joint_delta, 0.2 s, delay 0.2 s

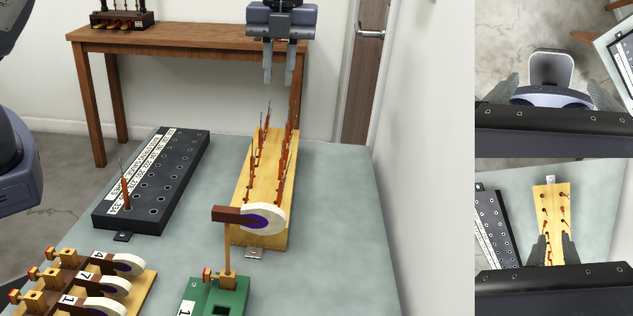R joints 24 30 6 62 -22 82 122, 513 -456 181, -1 1 -100, 65 -76 -1, 24. L joints -42 24 2 83 -15 88 46, 378 -5 286, 0 0 -100, 0 -100 0, 110. Torso joints 468. Camera 23 -953 417, 54 68 -50, 78 -63 0

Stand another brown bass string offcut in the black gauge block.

R502580487480498435506500 L500500500500500501500500
